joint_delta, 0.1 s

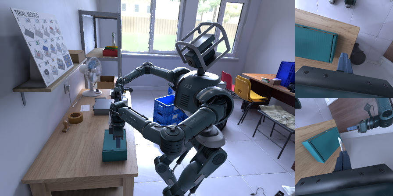R joints 98 56 -109 100 -31 37 -159, 500 -112 227, 17 85 -50, 12 49 87, 0. L joints 80 35 -82 92 82 -93 55, 495 151 142, 1 0 -100, 3 100 0, 0. Torso joints 361. Base. Camera 512 865 703, -19 -90 -38, -98 19 6

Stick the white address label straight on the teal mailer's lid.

R396408596414463559476501 L499500505501500496500501 T498 B500500500
